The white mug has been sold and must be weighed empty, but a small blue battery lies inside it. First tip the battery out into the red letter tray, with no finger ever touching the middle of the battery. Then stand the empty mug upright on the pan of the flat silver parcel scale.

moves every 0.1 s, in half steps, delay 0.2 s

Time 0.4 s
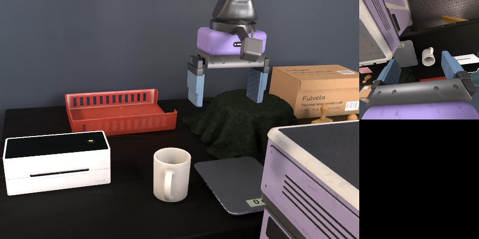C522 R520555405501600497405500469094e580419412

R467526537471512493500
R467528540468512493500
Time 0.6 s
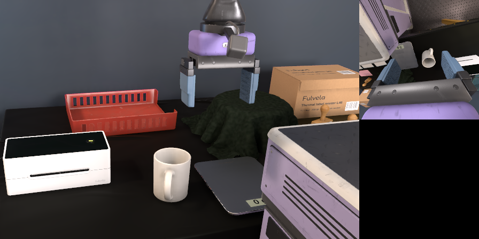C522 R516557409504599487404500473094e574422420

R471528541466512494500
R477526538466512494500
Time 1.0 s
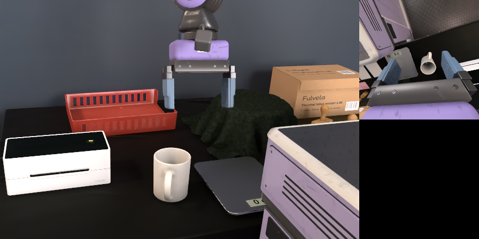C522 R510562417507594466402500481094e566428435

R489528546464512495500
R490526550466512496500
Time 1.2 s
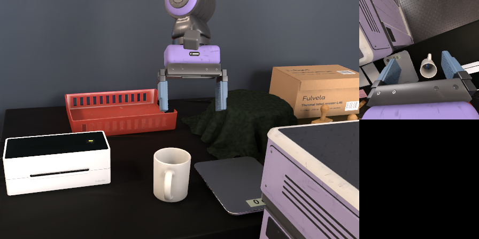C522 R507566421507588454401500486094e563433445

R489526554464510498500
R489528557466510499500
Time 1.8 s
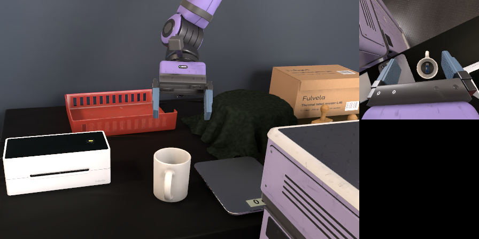C522 R503575440502563423400500497094e558453477

R498552554465510501500
R501554547467510501500
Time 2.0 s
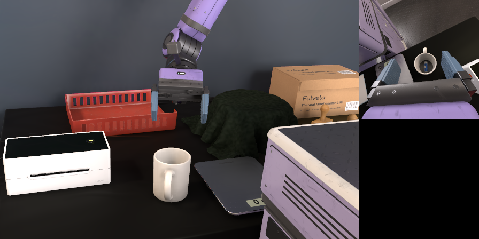C522 R502579447499552415400499501094e558462487

R505552534473508500500
R504542520480506501500
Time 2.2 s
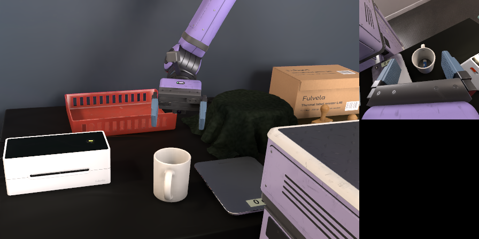C522 R502586453495540409400500505094e558473496

R504530511489504501500
R503514503494502500500
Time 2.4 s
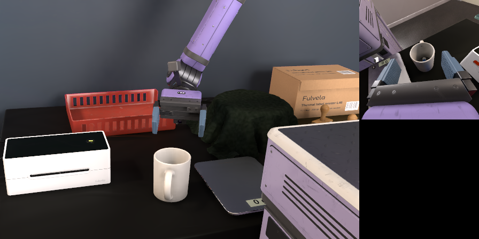C522 R502591457493531405400500508094e559483503

hold
hold
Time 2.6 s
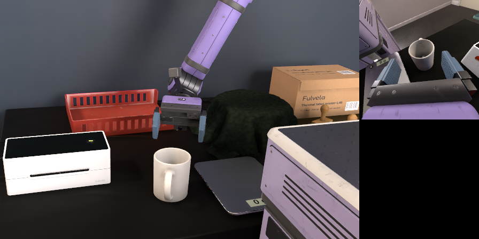C522 R502594458491528404400500509094e559489505

hold
hold
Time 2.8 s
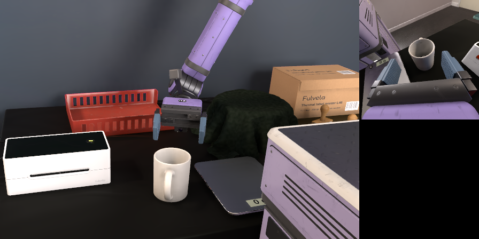C522 R502594458491527404400500509094e560491506

hold
R501496499
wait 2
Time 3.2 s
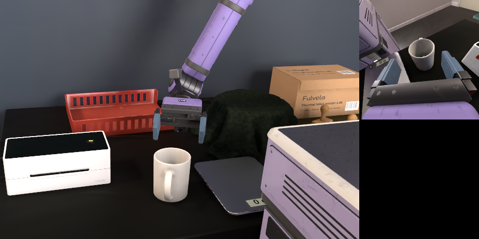C522 R502594458491528404400500509094e560490506

R501500496
R499504492
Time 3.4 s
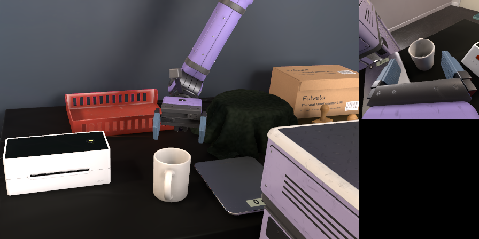C522 R502594458491528404400500509094e560490506

R499512486
R496524475
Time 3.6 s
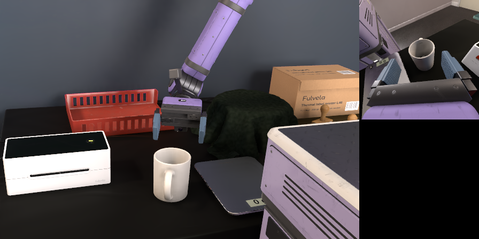C522 R502594457491528404400500509094e560490506

R492534464
R493542454
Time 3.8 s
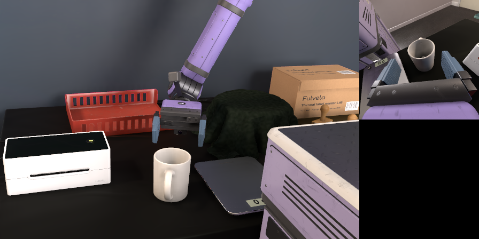C522 R502596456491528404400500509094e559491506

R494544449
R496538454
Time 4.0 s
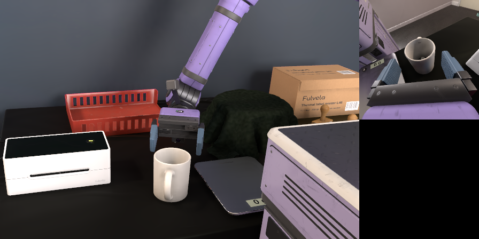C522 R501600451491527404400500509094e557495505

R496524462
R497512473
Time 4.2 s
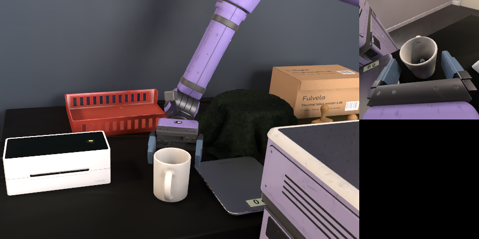C522 R500605446491527404400500509094e554499504

R499506480
hold
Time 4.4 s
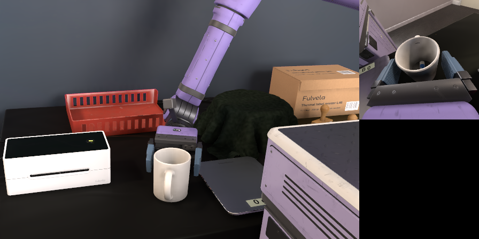C522 R500607443491527404400500509094e553502503

R501500496
hold
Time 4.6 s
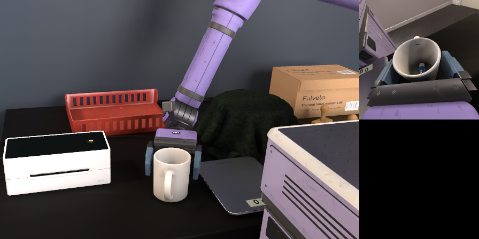C522 R499608441491527404400500509094e552503502

R501498499500500500460
R503498500500500500460
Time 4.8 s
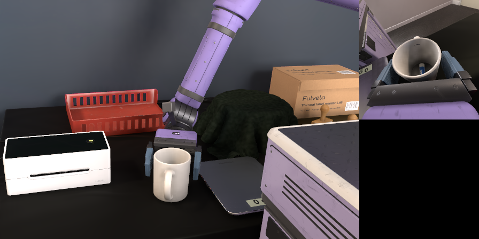C522 R499608441491527404400500509094e552503502

R503498500500500500460
R501498499500500500490
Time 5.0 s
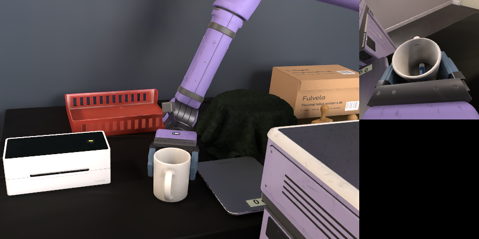C522 R499608441491527404400500509077e552503502

R501494499500500500490
R500488500501500501490
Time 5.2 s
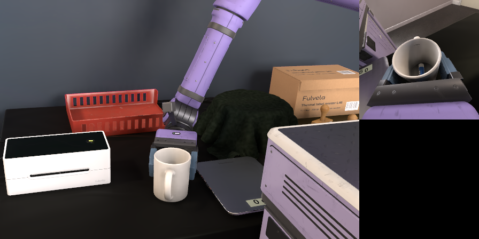C522 R499608441491527404400500509077e552503502

R498478506503502503500
R495466514506506502500
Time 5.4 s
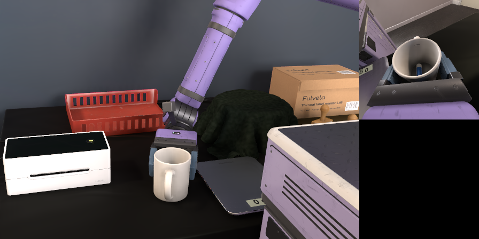C522 R499608441491528404400500509077e552503502

R493462523509508502500
R490468526510510504500
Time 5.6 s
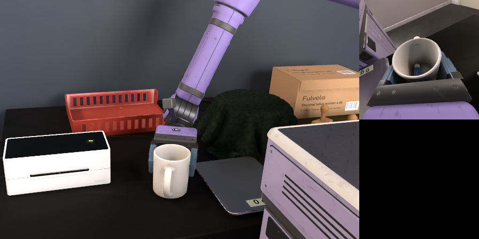C522 R499605442490529405401499511077e552501502

R490478523509510502500
R493486517506506502500
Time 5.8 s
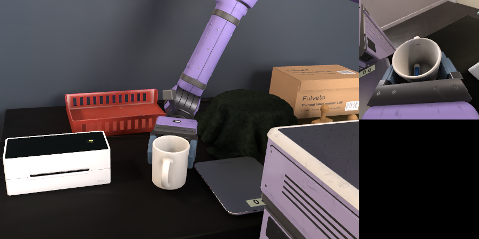C522 R498602445486533406401498514077e554496503

R498492509503504503500
R500494503501502501500
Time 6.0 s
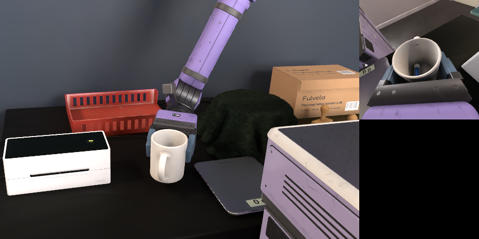C522 R497600447483535408402497517077e556492503

hold
hold
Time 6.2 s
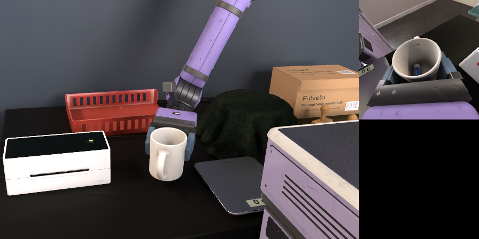C522 R497600448481536409402495518077e557491504

hold
R498494506503502500500
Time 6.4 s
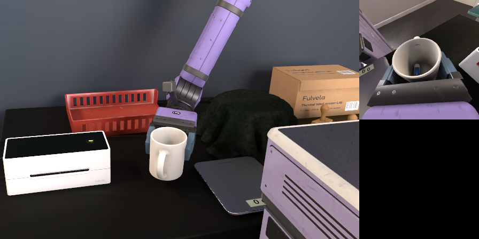C522 R496599448482536409402496518077e557491503

R495490514506506502500
R489482530510510504500
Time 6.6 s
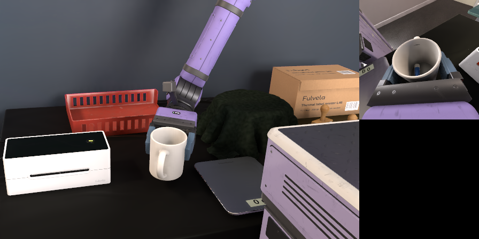C522 R496599448481536409402496518077e557491503

R486478543517516505500
R481476558522520506500
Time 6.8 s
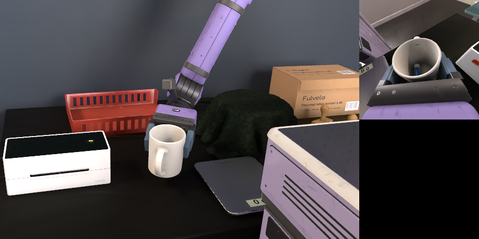C522 R496598450478539410402494521077e558489504

R476474569526524507500e524450497
R474474578527524505500e522450496
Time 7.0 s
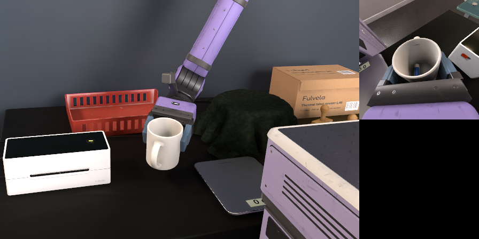C522 R493596456472545415404491527077e560486504

R472474580529524504500
R472476582529524504500
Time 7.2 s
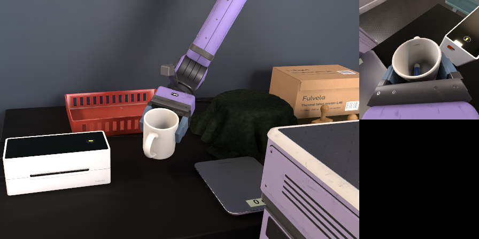C522 R490594464463552423407486534077e562480504

R470474588527524505500
R470474594527524505500
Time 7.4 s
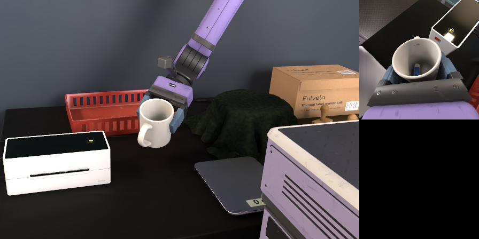C522 R487592473456559432411481541077e565475504

R469474595530524505500
R468476597530524505500
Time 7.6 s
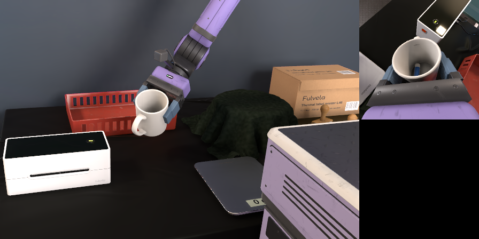C522 R484589483449565443415475546077e567472504

R466478601529524504500
R468484600530522502500
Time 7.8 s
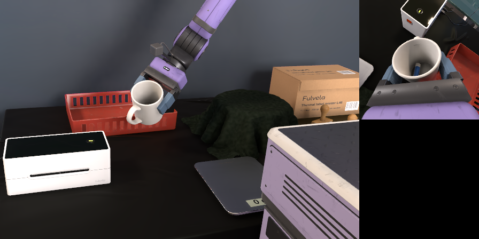C522 R480587493444569455420468551077e569469503

R466488601531522504500
R468496597531520504500
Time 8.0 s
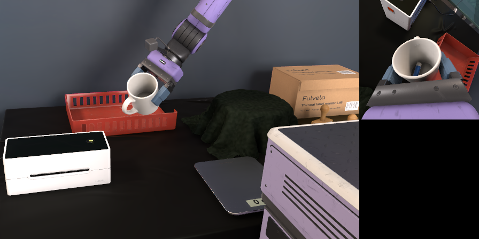C522 R477585504440573468425462554077e570467503

R469502595534518504500
R471510584534518504500
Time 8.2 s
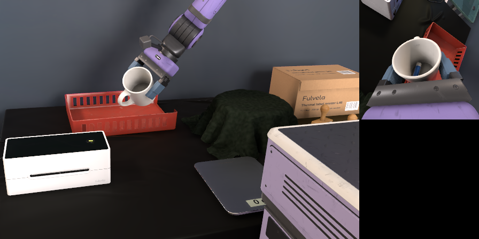C522 R473585515437575481430455555077e570467503

R475518577533516502500
R479520559530512500500
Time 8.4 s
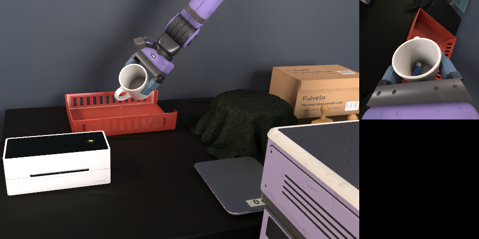C522 R470585526435576495434447553077e569470504

R483518544527510500500
R490512529518508500500
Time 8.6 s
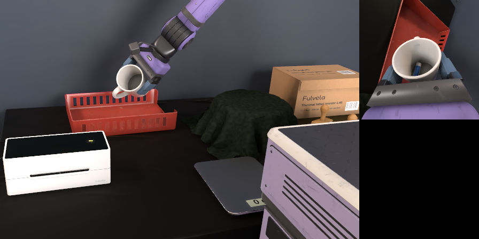C522 R467588534435576508437441551077e570475507

R495506517511504502500
R496500504
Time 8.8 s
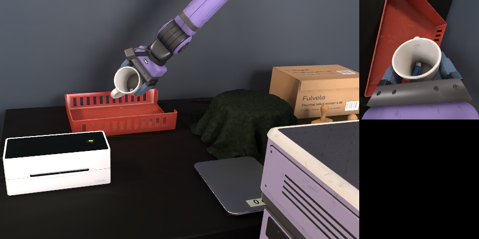C522 R466590538436575517439437548077e570480511

hold
hold
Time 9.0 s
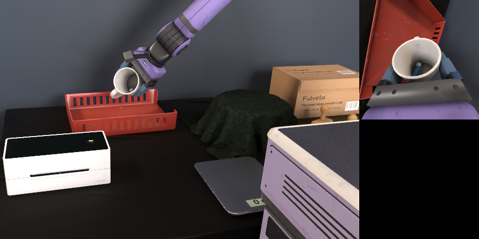C522 R465591540436574520440435546077e572483513

hold
R500500503506502500500
R496504510510504498500e504520511
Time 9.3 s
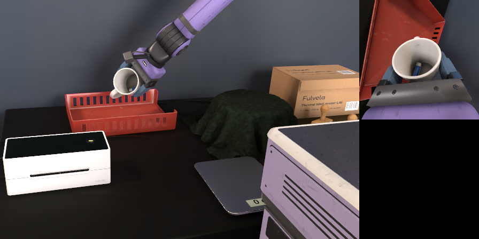C522 R465591540436574520440435546077e572484514

R494510519517504499500e504534514
R492514527523506499500e498542514
